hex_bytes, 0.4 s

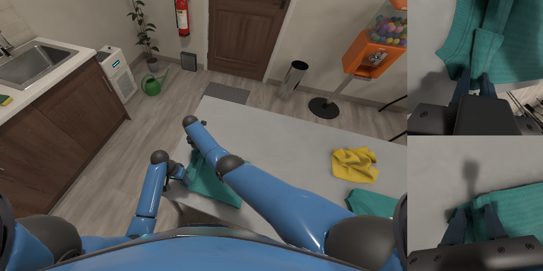R -16 817 458, 20 98 -7, 92 -21 -32, 35. L -86 815 268, 42 90 -14, 85 -44 -29, 22. Base. Head 0 56. Camera 1631, 0 83 56, 100 0 0

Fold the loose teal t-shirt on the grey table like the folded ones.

7FC6FA7BE9388027FE96C80670A77A8F97FA7FA918800800800800800
